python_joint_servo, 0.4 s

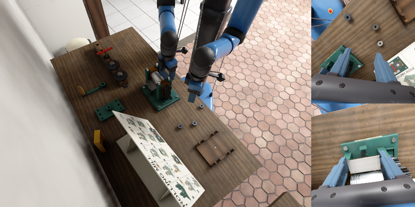R joints -39 1 100 0 -101 58, 362 15 118, 0 0 -100, 31 95 0, 69. L joints 0 3 112 0 -114 -70, 441 214 191, 1 0 -100, 94 34 1, 53. Torso joints 833. Base. Camera 909 389 880, -41 -34 -85, -62 78 -1
right.servo_j([-0.689, 0.024, 1.744, -0.004, -1.769, 1.008])
right.gripper.move(0.069)
left.servo_j([-0.003, 0.049, 1.949, 0.002, -1.992, -1.218])
left.gripper.move(0.053)
torso.move(0.833)
base.move(0.000, 0.000, 0.000)

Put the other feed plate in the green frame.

right.servo_j([-0.688, 0.022, 1.698, -0.004, -1.720, 1.007])
right.gripper.move(0.059)
